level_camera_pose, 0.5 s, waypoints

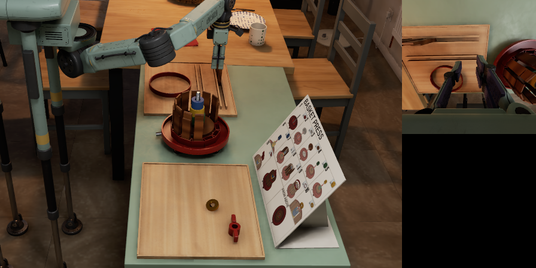R 127 990 1820, 0 100 0, 5 0 -100, 31. Base. Camera 1187, 4 59 81, 100 -7 0
R532747705500600500505500400031 B500500500

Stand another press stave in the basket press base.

R537752731500600500416500445031
